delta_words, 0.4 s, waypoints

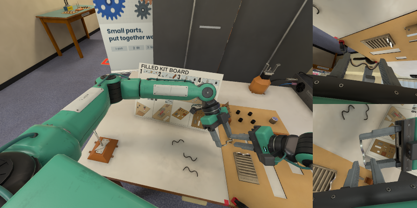R 305 464 276, -42 71 57, -41 -71 58, 24. L 272 484 293, 41 71 -58, 81 0 58, 62. Base. Camera 1386, 0 70 72, 100 0 0

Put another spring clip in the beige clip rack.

R left 3 down 5 away 5 tipaway 0 L right 0 tipaway 0 close 4 B500500500
